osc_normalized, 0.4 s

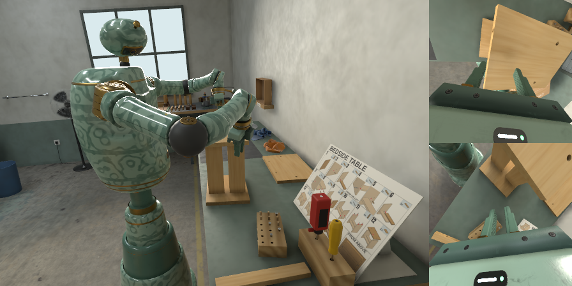R 434 -149 1111, -2 35 -94, 60 76 27, 19. L 407 186 1162, 1 -29 -96, -8 -95 29, 60. Base. Camera 284 -994 1443, 7 94 -32, 99 -9 -7

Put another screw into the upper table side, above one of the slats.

[0.162, -0.427, -0.424, 0.049, 0.259, -0.599, 0.66, 0.000, 0.000, 0.000, 0.000, 0.000, 0.000, -0.09, 0.000, 0.000, 0.000]
